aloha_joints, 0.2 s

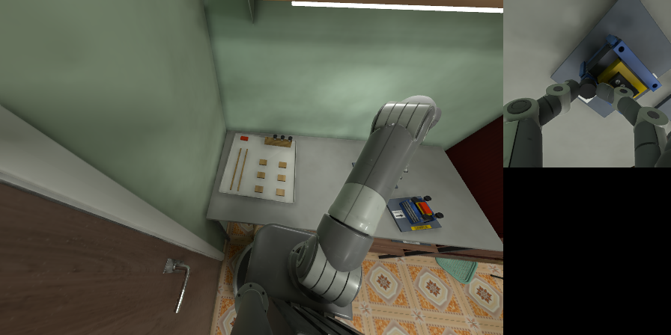R joints 15 58 -28 67 7 72 63, 659 -349 108, 0 0 -100, -61 -79 0, 18, tips 0 -21 176, 30 126 155, 0 21 177, -30 126 155. Torso joints 830. Base. Camera 9 172 834, 52 13 -85, 24 -97 0
[0.260, 1.006, -0.493, 1.176, 0.124, 1.257, 1.102, 0.12, 0.000, -0.021, 0.176, 0.030, 0.126, 0.155, 0.000, 0.021, 0.177, -0.030, 0.126, 0.155, 0.830, 0.000, 0.000, 0.000]

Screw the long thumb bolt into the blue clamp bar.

[0.205, 1.030, -0.606, 1.182, 0.221, 1.291, 1.501, 0.02, 0.000, -0.004, 0.169, 0.030, 0.127, 0.155, 0.000, 0.000, 0.168, -0.030, 0.127, 0.156, 0.830, 0.000, 0.000, 0.000]
